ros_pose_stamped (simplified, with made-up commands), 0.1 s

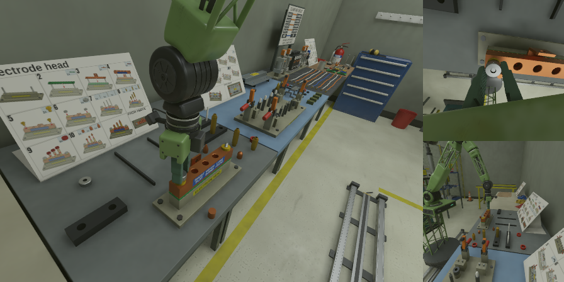R 714 78 105, -1 0 -100, 49 -87 0, 29. Base. Camera 444 304 446, 54 -64 -55, -71 -70 12
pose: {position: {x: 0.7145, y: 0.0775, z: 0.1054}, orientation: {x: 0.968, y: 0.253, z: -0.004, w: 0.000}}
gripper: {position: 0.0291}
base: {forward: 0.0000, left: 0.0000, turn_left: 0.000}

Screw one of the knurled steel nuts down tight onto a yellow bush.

pose: {position: {x: 0.7145, y: 0.0776, z: 0.1054}, orientation: {x: 0.968, y: 0.253, z: -0.004, w: 0.000}}
gripper: {position: 0.0392}
base: {forward: 0.0000, left: -0.0002, turn_left: 0.000}
